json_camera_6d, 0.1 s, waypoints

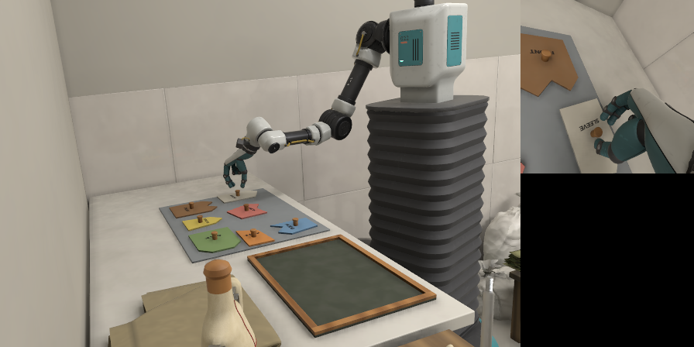R -84 38 1603, 8 96 25, -87 -6 50, 29, tips 15 25 124, 24 68 126, 6 69 125, -10 40 66, -21 39 59. Base. Camera 483, -8 -97 -25
{"arm": {"position": [-0.084, 0.038, 1.603], "rotation": [-0.494, 0.259, -0.830, -0.866, -0.055, 0.498], "gripper": 0.029, "thumb": [0.015, 0.025, 0.124], "index": [0.024, 0.068, 0.126], "middle": [0.006, 0.069, 0.125], "ring": [-0.010, 0.040, 0.066], "little": [-0.021, 0.039, 0.059]}, "base": [0.000, 0.000, 0.000]}

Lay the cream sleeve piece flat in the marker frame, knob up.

{"arm": {"position": [-0.085, 0.042, 1.604], "rotation": [-0.488, 0.251, -0.836, -0.870, -0.059, 0.490], "gripper": 0.023, "thumb": [0.015, 0.030, 0.124], "index": [0.024, 0.062, 0.126], "middle": [0.006, 0.064, 0.125], "ring": [-0.010, 0.040, 0.066], "little": [-0.022, 0.039, 0.060]}, "base": [0.000, 0.000, 0.000]}
